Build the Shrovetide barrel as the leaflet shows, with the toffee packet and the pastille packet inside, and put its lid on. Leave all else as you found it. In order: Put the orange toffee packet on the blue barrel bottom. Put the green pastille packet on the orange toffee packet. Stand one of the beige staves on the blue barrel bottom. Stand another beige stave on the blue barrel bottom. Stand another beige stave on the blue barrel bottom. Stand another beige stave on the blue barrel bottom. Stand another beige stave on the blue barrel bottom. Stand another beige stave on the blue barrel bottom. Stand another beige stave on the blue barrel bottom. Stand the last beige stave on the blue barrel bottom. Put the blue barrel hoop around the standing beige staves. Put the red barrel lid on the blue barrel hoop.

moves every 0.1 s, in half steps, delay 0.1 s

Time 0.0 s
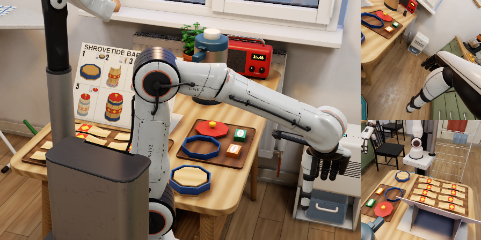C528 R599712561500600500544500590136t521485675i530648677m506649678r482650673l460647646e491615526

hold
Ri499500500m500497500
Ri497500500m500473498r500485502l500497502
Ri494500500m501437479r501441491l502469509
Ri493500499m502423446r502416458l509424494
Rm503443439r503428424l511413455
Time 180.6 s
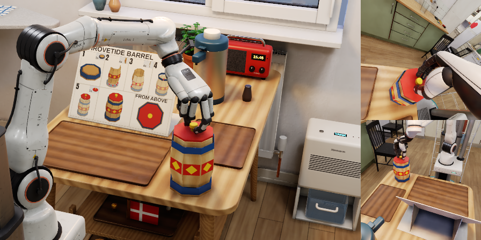C528 R520696621502600500567499426040t521534677i534595678m509596678r486560583l469557576e421618568

Rt500495500r500500505
Rm500502500r500500503l501500502
Rr500500503l501499504
hold
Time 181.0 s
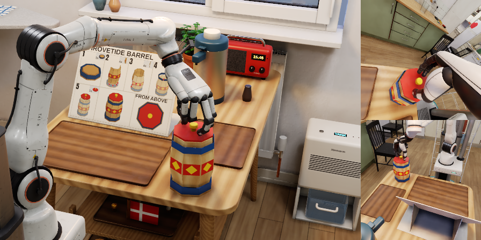C528 R520696621502600500567499426058t521527677i534605678m509606678r486558591l469556581e421618568

Rr500499502
Rr500499502l500500501
R501498498
R501496498
R498488499
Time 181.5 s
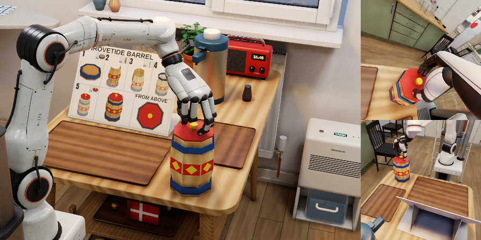C528 R520696621502600500567499426058t521527677i534606678m509606678r486557594l469555584e421618568

R498472499
R498454499
R495440497
R488436493
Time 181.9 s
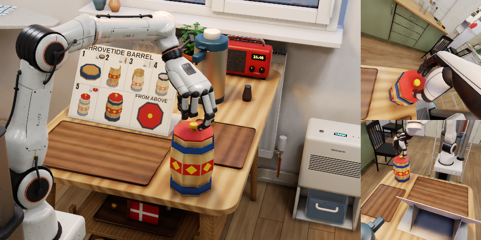C528 R520689621502600501567499426058t521527677i534606678m509606678r486557594l469555584e420618567

R480434486
R475438480
R471448478
R470462480
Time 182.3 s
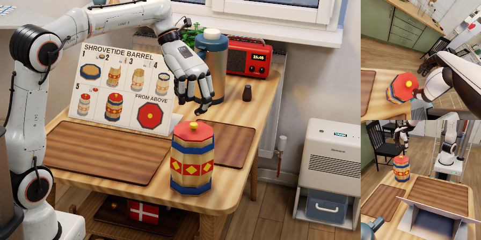C528 R515675618502600501567499426058t521527677i534606678m509606678r486557594l469555584e416617563

R474476482
R482486487
R491494492
hold
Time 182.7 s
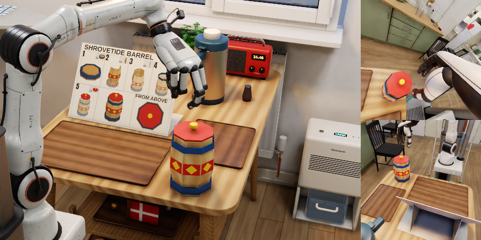C528 R511670615502600501567499426058t521527677i534606678m509606678r486557594l469555584e413616560

hold
hold
hold
hold
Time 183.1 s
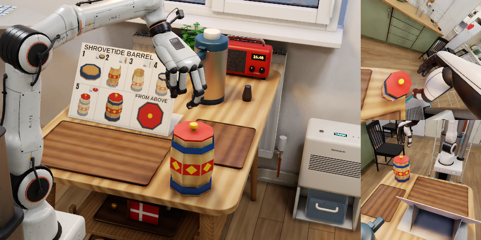C528 R511670615502600500567499426058t521527677i534606678m509606678r486557594l469555584e413616560

hold
hold
hold
hold
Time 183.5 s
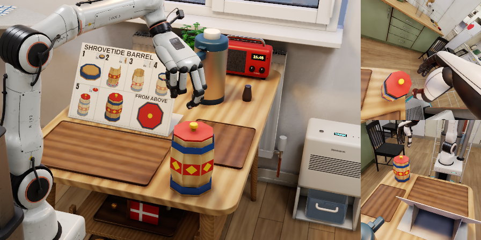C528 R511670615502600500567499426058t521527677i534606678m509606678r486557594l469555584e413616560

hold
hold
hold
hold
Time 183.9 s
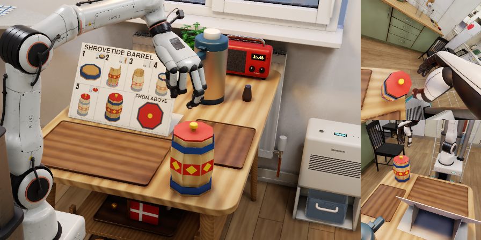C528 R511670615502600500567499426058t521527677i534606678m509606678r486557594l469555584e413616560

done
